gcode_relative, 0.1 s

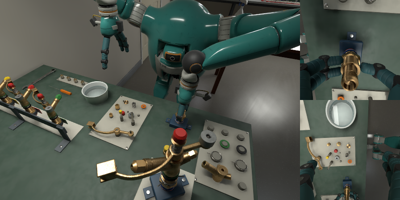R 418 -163 248, -1 0 -100, -100 -1 1, 126, tips 0 -75 146, 12 74 147, -12 74 147. L 445 139 72, -2 -1 -100, 100 1 -2, 29, tips 0 26 130, 12 -20 131, -12 -21 132. Base. Camera 881 174 537, -67 -27 -69, -39 92 2

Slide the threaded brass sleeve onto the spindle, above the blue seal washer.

T2 G91 G1 X1.3 Y0.6 Z5.0 A0.0 B0.0 C0.0 S45.5
T2 M100 (thumb) 0.0 1.1 1.8
T2 M100 (index) 0.0 -2.2 -0.2
T2 M100 (middle) 0.0 -2.0 0.7
